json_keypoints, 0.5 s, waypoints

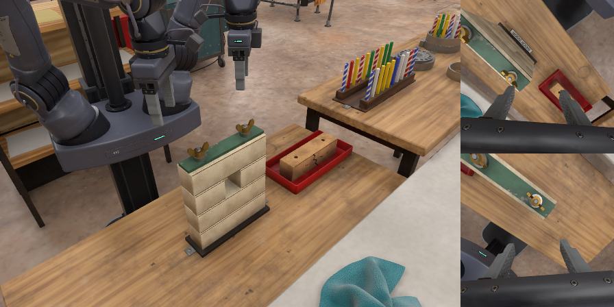R 451 4 396, 0 0 -100, 76 -65 0, 70. L 418 221 397, -1 0 -100, -78 63 0, 70. Base. Camera 1056 -185 734, -70 39 -60, 52 85 -5
{"right": {"points": [451.7, 4.1, 515.8, 417.3, 33.7, 396.0, 485.3, -24.9, 395.6]}, "left": {"points": [418.4, 221.5, 516.8, 382.7, 249.7, 397.0, 452.4, 193.0, 396.6]}, "base": [0.0, 0.0, 0.000]}

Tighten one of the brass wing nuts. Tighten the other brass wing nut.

{"done": true}
